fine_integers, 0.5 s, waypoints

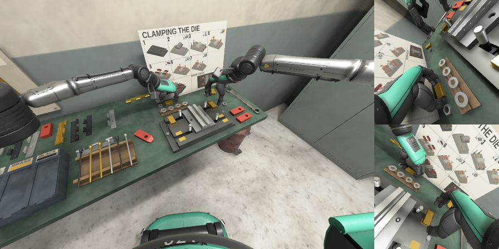R 579 -170 82, -2 0 -100, 92 39 -1, 58, tips 15 10 125, 24 82 125, 6 82 125, -10 42 58, -22 40 54. L 651 33 16, 21 6 -98, -39 92 -3, 39, tips 15 -18 125, 24 -72 125, 6 -72 126, -10 -40 66, -21 -39 59. Base. Camera 143 -8 427, 64 -7 -76, -9 -100 1
57915,-17044,8161,-17341,-26024,88,5754,1503,963,12451,2371,8226,12543,615,8208,12526,-983,4169,5846,-2206,4046,5407,65105,3254,1642,-5812,28613,271,3948,1495,-1771,12462,2369,-7244,12547,591,-7194,12552,-1022,-3992,6600,-2124,-3934,5924,0,0,0

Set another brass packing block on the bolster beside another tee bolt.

67592,-20277,8051,-20428,-23796,98,6232,1512,732,12444,2368,8546,12538,612,8530,12520,-983,4070,6546,-2088,3914,5900,65081,3315,1496,-5803,28615,294,2082,1594,-3607,12078,2274,-6285,12385,593,-6239,12289,-1022,-3992,6300,-2124,-3934,5624,-4,-2,-2
